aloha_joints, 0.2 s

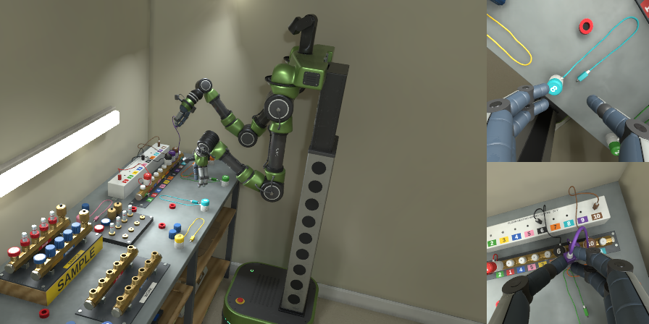R joints -6 25 113 36 -100 115, 635 -105 278, 42 -1 -91, -15 -99 -6, 3, tips 0 -9 143, 12 13 147, -12 10 147. L joints 8 -9 136 34 -100 137, 401 203 143, 0 0 -100, 64 -77 0, 49, tips 0 34 145, 12 -32 146, -12 -33 146. Torso joints 627. Base. Camera -162 2007 1119, 18 -89 -41, -96 -24 10
[0.135, -0.158, 2.367, 0.589, -1.751, 2.383, 0.39, 0.000, 0.034, 0.145, 0.012, -0.032, 0.146, -0.012, -0.033, 0.146, -0.106, 0.442, 1.972, 0.630, -1.739, 2.005, 0.03, 0.000, -0.009, 0.143, 0.012, 0.013, 0.147, -0.012, 0.010, 0.147, 0.627, 0.000, 0.000, 0.000]

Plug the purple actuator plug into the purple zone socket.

[0.135, -0.158, 2.367, 0.589, -1.751, 2.383, 0.39, 0.000, 0.034, 0.145, 0.012, -0.033, 0.146, -0.012, -0.033, 0.146, -0.060, 0.522, 1.891, 0.612, -1.692, 1.776, 0.00, 0.000, 0.011, 0.134, 0.012, -0.015, 0.131, -0.012, -0.014, 0.133, 0.627, 0.000, 0.000, 0.000]
